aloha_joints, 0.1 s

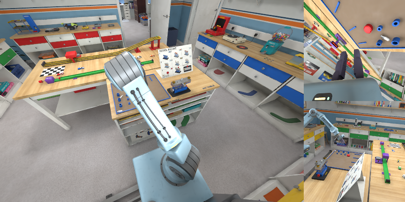R joints -33 39 -30 97 12 11 -65, 704 100 192, 65 -10 -75, -67 40 -63, 18. Torso joints 470. Base. Camera 13 156 695, 62 -24 -75, -36 -93 0
[-0.574, 0.681, -0.518, 1.694, 0.215, 0.189, -1.139, 0.25, 0.470, 0.000, 0.000, 0.000]

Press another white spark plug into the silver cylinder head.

[-0.697, 0.791, -0.683, 1.596, 0.332, 0.375, -0.887, 0.25, 0.470, 0.000, 0.000, 0.000]
